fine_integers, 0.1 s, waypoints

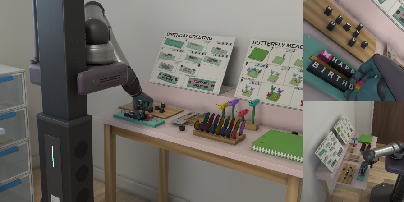R 370 22 29, 2 0 -100, 100 -1 2, 4, tips 16 33 124, 16 60 126, 7 45 63, -10 43 56, -22 42 51. Base. Camera -1005 -1054 589, 77 57 -27, 60 -80 2
37035,2190,2938,22186,22020,213,393,1559,3321,12431,1609,5958,12612,664,4471,6289,-1042,4255,5581,-2185,4154,5091,0,0,0

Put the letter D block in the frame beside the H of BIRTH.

36827,2273,3128,22129,22026,246,902,1670,2954,12421,1600,6300,12563,662,4473,6281,-1064,4282,5542,-2093,4024,5234,2,9,2
